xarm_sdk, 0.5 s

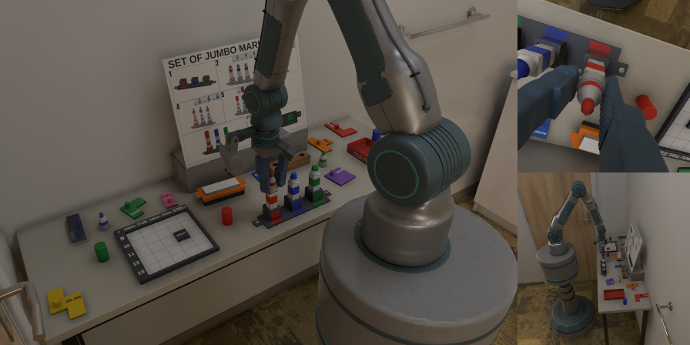R 419 -30 108, 0 0 -100, 20 98 0, 27. Base. Camera -233 610 784, 60 -56 -57, -70 -72 -2
arm.set_servo_cartesian([418.6, -29.5, 108.2, 180.0, 0.0, 168.6])
arm.set_gripper_position(254)
base.move(0.0, 0.0, 0.0)

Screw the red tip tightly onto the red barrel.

arm.set_servo_cartesian([429.4, -39.2, 106.9, 180.3, -0.1, 103.8])
arm.set_gripper_position(199)
base.move(0.0, -0.1, 0.0)
